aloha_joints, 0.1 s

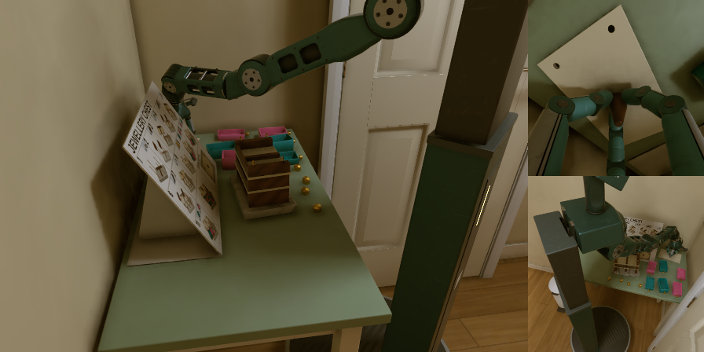R joints -15 56 34 -27 -59 -135, 690 116 821, 0 0 -100, -92 39 0, 15, tips 0 -13 151, 14 8 151, -15 8 152. Torso joints 617. Base. Camera -240 800 1331, 56 -67 -49, -77 -64 -1
[-0.257, 0.974, 0.592, -0.473, -1.033, -2.354, 0.10, 0.000, -0.013, 0.151, 0.014, 0.008, 0.151, -0.015, 0.008, 0.152, 0.617, 0.000, 0.000, 0.000]

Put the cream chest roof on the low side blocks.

[-0.258, 0.964, 0.659, -0.459, -1.084, -2.383, 0.20, 0.000, 0.017, 0.130, -0.022, -0.013, 0.118, 0.023, -0.013, 0.118, 0.618, 0.000, 0.000, 0.000]
